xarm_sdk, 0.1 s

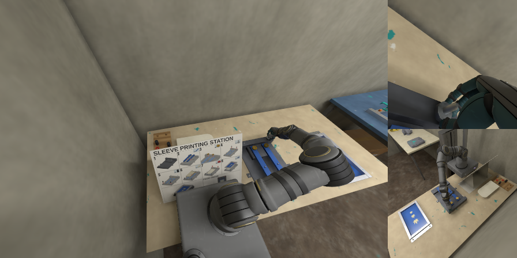R 386 -447 59, 1 0 -100, 90 -43 1, 14, tips 10 24 103, 19 54 105, 3 48 104. Base. Camera 13 139 738, 62 -14 -77, -22 -98 0
arm.set_servo_cartesian([386.4, -446.8, 59.4, 179.4, -0.4, 64.2])
arm.set_gripper_position(152)
arm.move_thumb(9.7, 23.8, 103.5)
arm.move_index(19.4, 54.1, 104.9)
arm.move_middle(3.2, 47.6, 103.8)
base.move(0.0, 0.0, 0.0)

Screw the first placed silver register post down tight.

arm.set_servo_cartesian([387.4, -445.3, 59.5, 179.6, -0.4, 64.4])
arm.set_gripper_position(0)
arm.move_thumb(22.9, 60.9, 82.4)
arm.move_index(16.6, 26.6, 90.9)
arm.move_middle(4.0, 40.4, 100.0)
base.move(0.1, 0.1, 0.0)
